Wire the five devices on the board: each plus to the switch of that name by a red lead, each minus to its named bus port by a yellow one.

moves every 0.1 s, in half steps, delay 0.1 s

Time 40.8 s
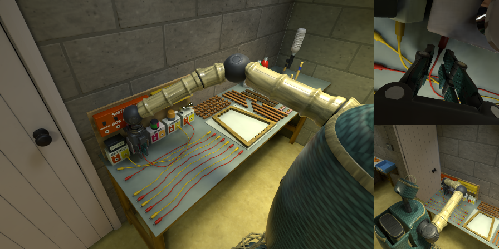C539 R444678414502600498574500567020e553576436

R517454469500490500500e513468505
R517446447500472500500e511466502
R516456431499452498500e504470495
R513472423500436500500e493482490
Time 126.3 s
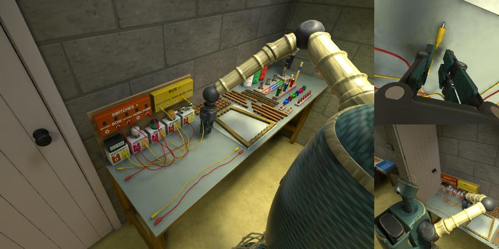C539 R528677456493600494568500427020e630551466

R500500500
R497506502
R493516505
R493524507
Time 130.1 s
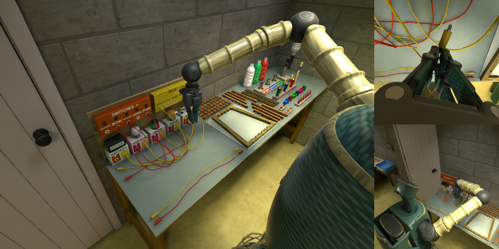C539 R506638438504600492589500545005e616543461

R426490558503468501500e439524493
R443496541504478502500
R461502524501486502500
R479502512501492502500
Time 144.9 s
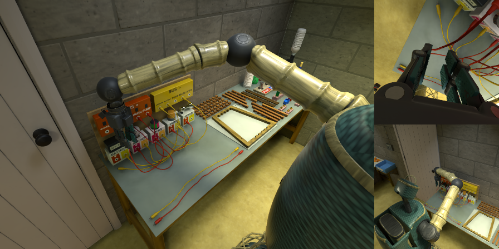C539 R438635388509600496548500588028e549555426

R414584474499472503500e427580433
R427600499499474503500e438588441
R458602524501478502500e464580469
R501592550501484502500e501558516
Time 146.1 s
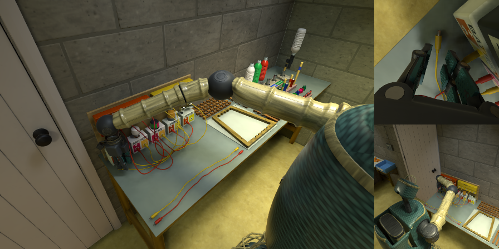C539 R427677395509600498524500597028e535586417

R500500500
R500500500500500500506
R502504499500506500500
R504508495501516502500
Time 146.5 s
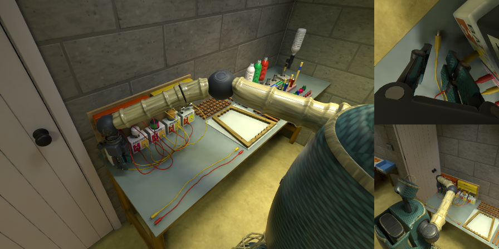C539 R427677395509600498524500597034e535585417

R504514495501516502500
R502518496
R502522496
R503522498
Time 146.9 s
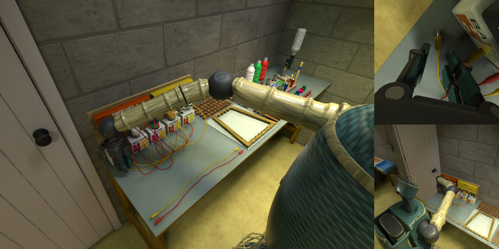C539 R428680394508600498532500595034e535586418

R509518496
R517510496
R517506496
R511504498
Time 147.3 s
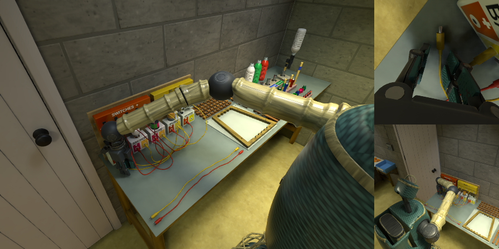C539 R430684394508600498532499595034e536587419

R505504497
hold
R502504499499500498500
R502504499499500498466
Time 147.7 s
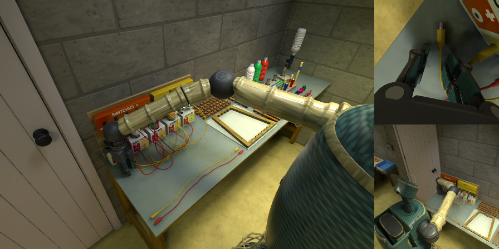C539 R431684394508600498532500595034e537586420

hold
hold
hold
hold
hold
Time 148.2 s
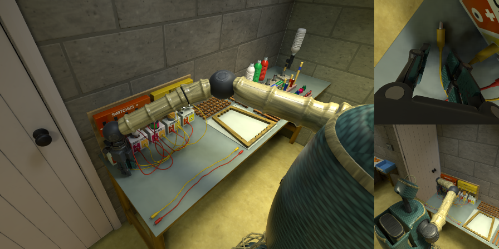C539 R431684394508600497532500595034e537586420

hold
hold
hold
hold
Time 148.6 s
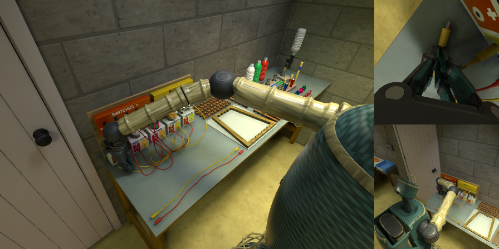C539 R431684393508600497532500595005e537586420

hold
R505482494e507490507
R517464486e513476515
R542460466500504500500e521456524
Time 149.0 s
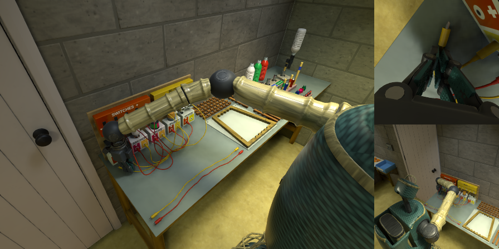C539 R432682392508600497532500595005e537586420

R565468443500506500500e530448530
R584476425500508500500e534446532
R596482417499510498500e534446528
R604484419499510498500e534446525
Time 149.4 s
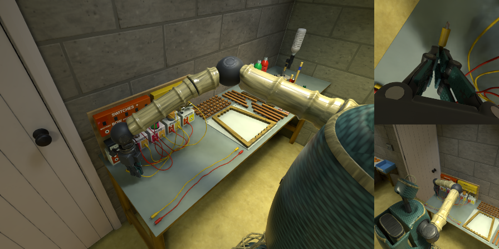C539 R447676380507600498537500593005e543575427

R612484426499510498500e537450526
R621484446499510498500e547450533
R626484472498510497500e556450539
R626478503496512498500e573450549
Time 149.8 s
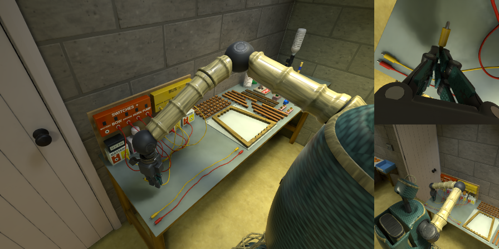C539 R472672366507600497543499590005e552563432

R622472530499512498500e589452558
R611462559499510498500e602456561
R599456577499510498500e611458559
R588454590498510497500e619462556
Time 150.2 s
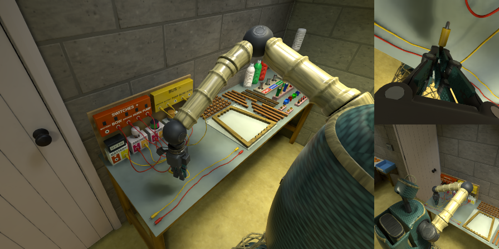C539 R497666375506600496550500586005e570552444

R583452596501510497500e622466550
R580450598501510497500e624470543
R578448599501510497500e631472539
R567448604499510498500e626480532
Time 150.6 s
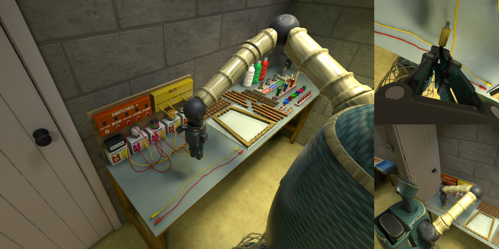C539 R515655395507600495557500582005e597544455

R547448611500512500500e612486522
R511450619502512499500e577492513
R475454619501512497500e539500507
R443458615502510499500e498504501
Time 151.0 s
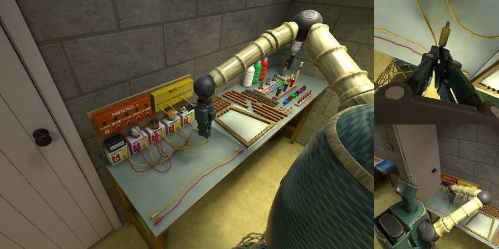C539 R521644419506600494563501577005e621541461

R428464610502510499500e474506498
R426470611502510499500e464510498
R432476613503512501500e463516499
R446486605503510501500e468518500
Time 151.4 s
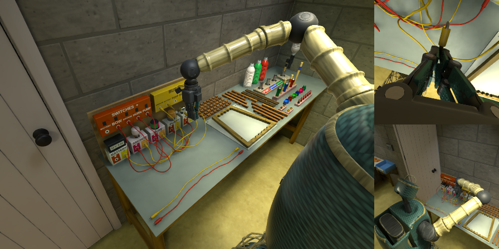C539 R507637442507599493569500572005e618543461

R460494590503510501500e474518501
R473500567
R481502547501504502500
R490502524
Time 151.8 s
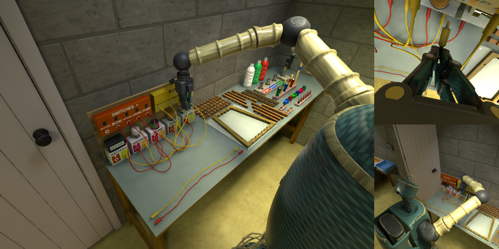C539 R499635459507600493573500568005e612547461

hold
R500500500
hold
R498500501
R496500508
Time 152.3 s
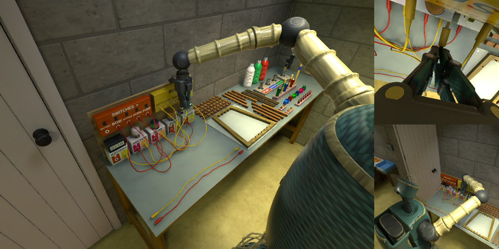C539 R498636461506600493574500567005e611547461

R489498512
R486498515
R486498512503502501500
R489500512
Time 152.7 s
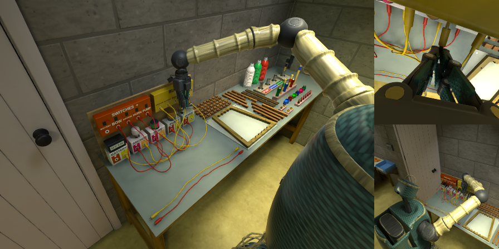C539 R496635464506600493574500567005e609548461

R487498514
R485498517e489512502
R483500521
R486500519
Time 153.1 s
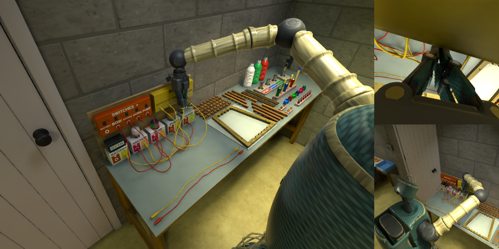C539 R495635465507600493574500567005e607549461

R485500517
R487500516
hold
R490500514
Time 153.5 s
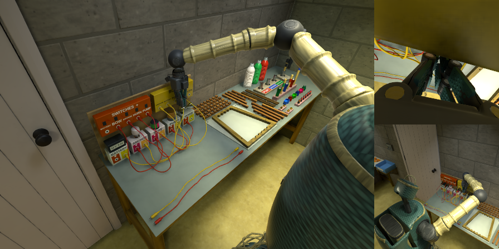C539 R494635466507599492574500567005e606550461

R495500506
R502500499
R502500496
hold
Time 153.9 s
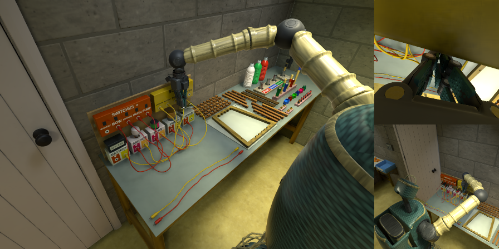C539 R494636466506600494574500567005e607549461

R502498499
hold
R502498499499500498514
hold
R502498499500500500500
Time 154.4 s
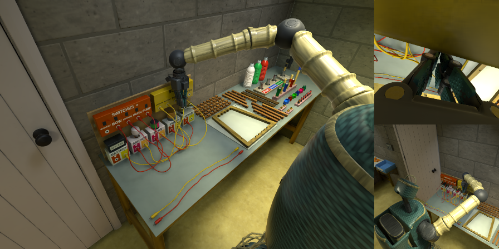C539 R494636466506600493574500567014e607549461

hold
R501496497
R506482488
R517466479500502500500
